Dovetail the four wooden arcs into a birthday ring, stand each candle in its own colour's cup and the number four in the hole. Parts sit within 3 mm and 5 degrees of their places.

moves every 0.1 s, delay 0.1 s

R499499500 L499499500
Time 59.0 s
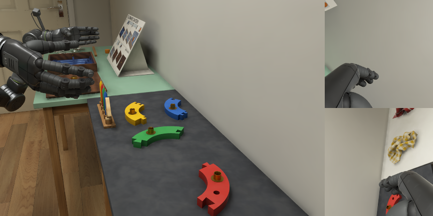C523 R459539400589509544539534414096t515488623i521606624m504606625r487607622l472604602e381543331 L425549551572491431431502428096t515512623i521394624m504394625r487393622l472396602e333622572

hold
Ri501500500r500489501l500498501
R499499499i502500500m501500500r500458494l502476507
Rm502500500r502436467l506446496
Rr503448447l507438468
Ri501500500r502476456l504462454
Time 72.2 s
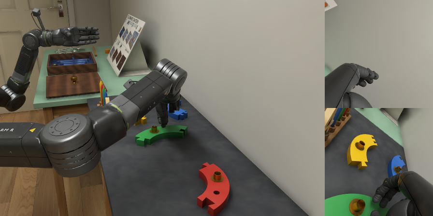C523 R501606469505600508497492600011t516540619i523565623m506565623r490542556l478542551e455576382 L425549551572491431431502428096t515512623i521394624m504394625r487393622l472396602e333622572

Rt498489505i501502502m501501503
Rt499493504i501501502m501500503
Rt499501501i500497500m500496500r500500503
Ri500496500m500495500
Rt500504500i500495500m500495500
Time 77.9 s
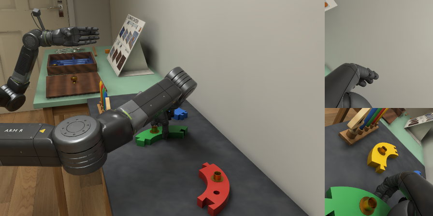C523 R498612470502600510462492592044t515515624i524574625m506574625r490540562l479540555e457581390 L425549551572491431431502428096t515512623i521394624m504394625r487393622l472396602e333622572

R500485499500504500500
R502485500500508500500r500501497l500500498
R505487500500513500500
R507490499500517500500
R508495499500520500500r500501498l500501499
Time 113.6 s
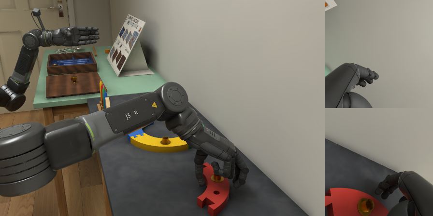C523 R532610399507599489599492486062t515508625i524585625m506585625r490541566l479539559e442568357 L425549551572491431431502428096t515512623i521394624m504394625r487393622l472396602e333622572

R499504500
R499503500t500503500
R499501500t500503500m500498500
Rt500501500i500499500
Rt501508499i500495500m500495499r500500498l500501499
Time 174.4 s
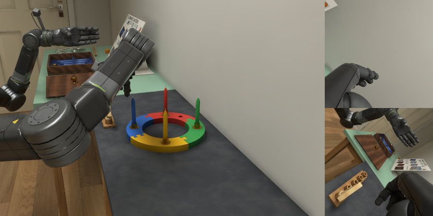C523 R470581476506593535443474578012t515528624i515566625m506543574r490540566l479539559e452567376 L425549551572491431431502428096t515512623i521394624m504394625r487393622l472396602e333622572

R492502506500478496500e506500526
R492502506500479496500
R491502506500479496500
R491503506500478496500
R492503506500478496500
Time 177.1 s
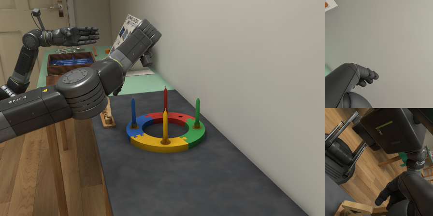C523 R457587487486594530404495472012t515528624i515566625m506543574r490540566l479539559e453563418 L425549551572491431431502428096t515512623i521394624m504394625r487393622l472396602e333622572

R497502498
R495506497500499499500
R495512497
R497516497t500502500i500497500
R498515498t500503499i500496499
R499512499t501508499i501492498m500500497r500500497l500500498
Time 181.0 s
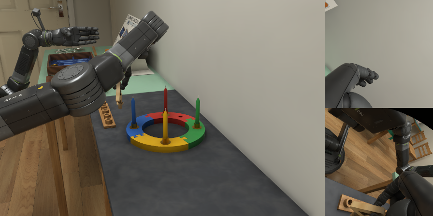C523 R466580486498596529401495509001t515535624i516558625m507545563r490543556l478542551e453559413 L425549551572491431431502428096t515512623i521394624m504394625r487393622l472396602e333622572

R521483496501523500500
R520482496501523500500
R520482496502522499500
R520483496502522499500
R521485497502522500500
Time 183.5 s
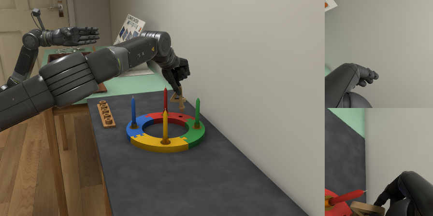C523 R514588496534594504522488597001t515535624i516558625m507545563r490543556l478542551e451551405 L425549551572491431431502428096t515512623i521394624m504394625r487393622l472396602e333622572

hold
hold
hold
R499500499499500501500
R500501499499501503500t502508498
R500502500497501505500
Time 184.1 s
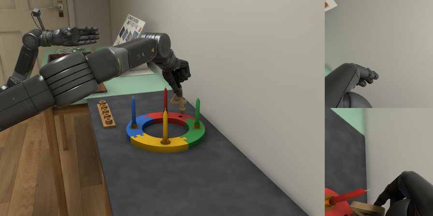C523 R514589496534594503523489597001t515535624i516558625m507545563r490543556l478542551e451551406 L425549551572491431431502428096t515512623i521394624m504394625r487393622l472396602e333622572

R501502500497502506500
R500502500497501505500
R499504499498501503500
R499504498
R499505498
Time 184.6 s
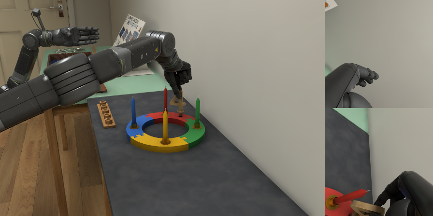C523 R514591496527596498525494597001t516536624i516558625m507545563r490543556l478542551e451552410 L425549551572491431431501428096t515512623i521394624m504394625r487393622l472396602e333622572

R500505498
R499506499500500501500
R499505499
R499505499
R499504499
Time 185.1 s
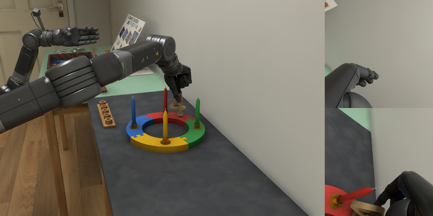C523 R514594496526597498526495597001t516536624i516558625m507545563r490543556l478542551e452554410 L425549551572491431431502428096t515512623i521394624m504394625r487393622l472396602e333622572

R500503499
hold
R499500499
hold
hold
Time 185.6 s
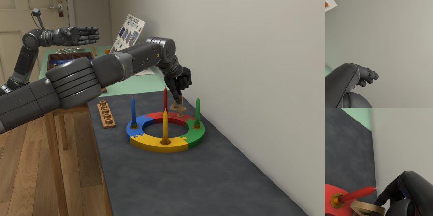C523 R514596496526597498526495597001t516536624i516558625m507545563r490543556l478542551e452554410 L425549551572491431431502428096t515512623i521394624m504394625r487393622l472396602e333622572

hold
R500500499500499500500
R500500498500498500500
R500500498500497500500
R500500498500497500500
R500500498500497500500
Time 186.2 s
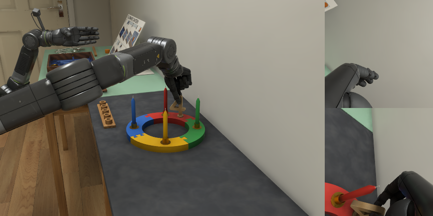C523 R514596496526597499523495597001t516536624i516558625m507545563r490543556l478542551e452555410 L425549551572491431431502428096t515512623i521394624m504394625r487393622l472396602e333622572

hold
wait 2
Rt500504499i501496499
Rt499500500i500499500
Rt500499500i500501500
Rt500498500i500501500
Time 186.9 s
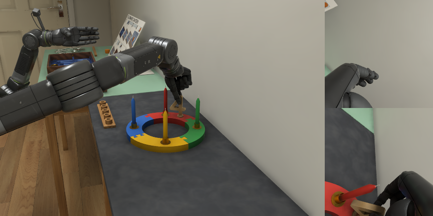C523 R514596496526597499521495598002t516535624i516559626m507545563r490543556l478542551e452556410 L425549551572491431431502428096t515512623i521394624m504394625r487393622l472396602e333622572

Rt501498500i500502500
Rt500498500i499502500
hold
Rm500501503r500499502l500499501
Rt499499500i500501500m500500505r500498506l501498505
Rm500497506r500499504l500498504
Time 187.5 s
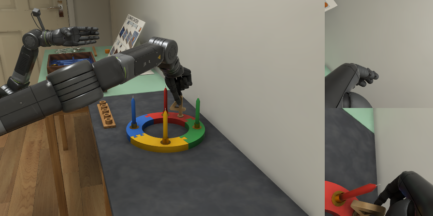C523 R514596496526597499521495598006t516532624i515562626m507545564r490542557l478541551e452556410 L425549551572491431431502428096t515512623i521394624m504394625r487393622l472396602e333622572

Rm500498506r500497504l501498506
Rm499501504r500498504
Rm499501504l501500504
Rl500500502
Rm500500502r500500502
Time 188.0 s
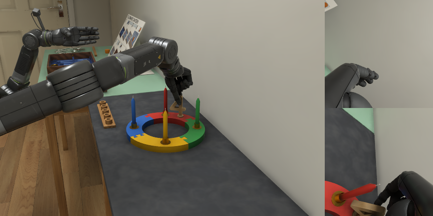C523 R514596496526597499521495598007t515532624i515562626m506544572r490539564l479539559e452556410 L425549551572491431431502428096t515512623i521394624m504394625r487393622l472396602e333622572

R499498499t500498500i500502500m500500502r500501501
R499494499t500496500i500504500r500501501
R499488499t500496500r500501501
R498479495502502500500
R497471490503504501500e495487494
R497464480505509501500
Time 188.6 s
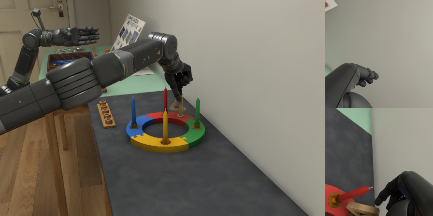C523 R514591495526597500522494597012t515528625i516566626m506544575r490540566l478539559e452555410 L425549551572491431431501428096t515512623i521394624m504394625r487393622l472396602e333622572

R495461473507512502500
R494459466510516502500
R493461462512517502500t500499500i499502500
R492465458512518502500t500493500i499507500
R491470456511517502500t500487500i500512500
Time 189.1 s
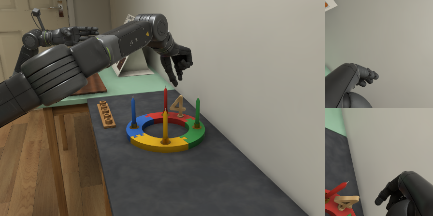C523 R511573482524597509544481588013t515527624i515567626m506544575r490540566l478539559e447545395 L425549551572491431431502428096t515512623i521394624m504394625r487393622l472396602e333622572

R491480451510515502500i500511500e491505450
R490490448508513502500e494518448
R491500446507511502500e496528449
R491504452505509502500e495530456
R493506463504506501500
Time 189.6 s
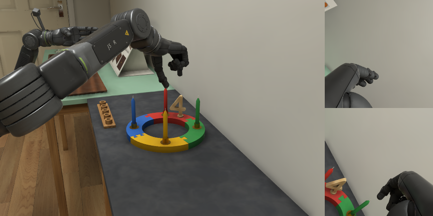C523 R507567459525595518562470572032t515515624i515579626m506544575r490540566l478539559e442548370 L425549551572491431431502428096t515512623i521394624m504394625r487393622l472396602e333622572

R495504476502504501500
R497501488
hold
R498499499
hold
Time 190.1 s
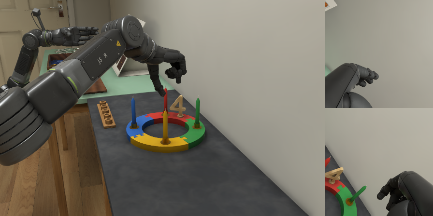C523 R505569450525595519566469568032t515514624i515579626m506544575r490540566l478539559e440555360 L425549551572491431431502428096t515512623i521394624m504394625r487393622l472396602e333622572

hold
hold
hold
hold
hold
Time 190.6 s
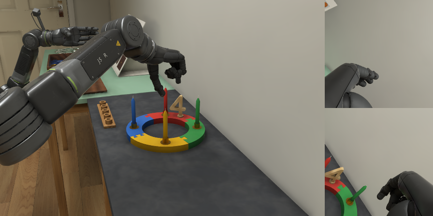C523 R505569450525595519566469568032t515514624i515579626m506544575r490540566l478539559e440555360 L425549551572491431431502428096t515512623i521394624m504394625r487393622l472396602e333622572

hold
hold
hold
hold
hold
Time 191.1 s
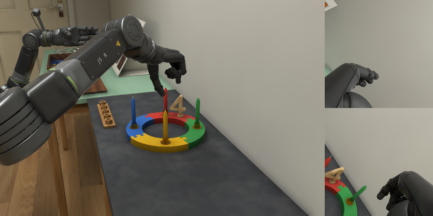C523 R505569450525595519566469568032t515514624i515579626m506544575r490540566l478539559e440555360 L425549551572491431431502428096t515512623i521394624m504394625r487393622l472396602e333622572

done
